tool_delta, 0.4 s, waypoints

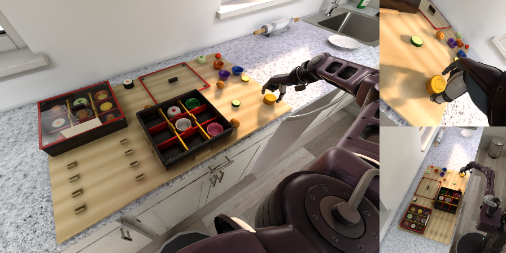R 332 468 528, 0 100 -1, -65 0 76, 36, tips 13 6 105, 13 73 106, 5 36 63, -8 34 56, -18 32 50. Base. Camera 1420, 0 79 62, 100 0 0

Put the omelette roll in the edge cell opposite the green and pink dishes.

R500500506499499501496t500504500i500496500m500500500r500500499l500500499 B500500500
